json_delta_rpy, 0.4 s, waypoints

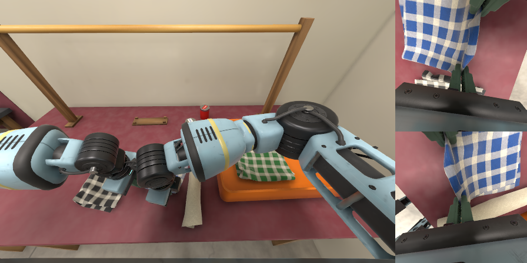R 370 96 864, 14 3 -99, 97 -19 13, 4. L 394 203 866, 12 -8 -99, -97 20 -13, 4. Base. Head 0 45. Camera 196 0 1312, 71 0 -70, 0 -100 0

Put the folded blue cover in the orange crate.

{"right": {"position": {"x": 61.1, "y": -3.3, "z": 134.0}, "rotation": {"roll": 0.6, "pitch": 4.9, "yaw": -5.2}, "grip": 0.00}, "left": {"position": {"x": 68.9, "y": -3.5, "z": 133.0}, "rotation": {"roll": 1.2, "pitch": 4.7, "yaw": -5.2}, "grip": 0.00}, "base": {"forward": 0.1, "left": -0.1, "turn_left": 0.0}}
